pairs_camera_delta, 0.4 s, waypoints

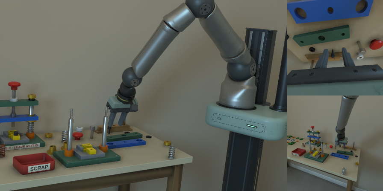R -112 110 1659, -31 80 51, -83 3 -55, 36. Base. Camera 1304, 9 -98 -19

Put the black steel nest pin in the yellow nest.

position x=-25 y=-10 z=+62 rotation rx=+0.1 ry=+0.0 rz=+0.1 | base forward=+0 left=+0 turn_left=+0.0
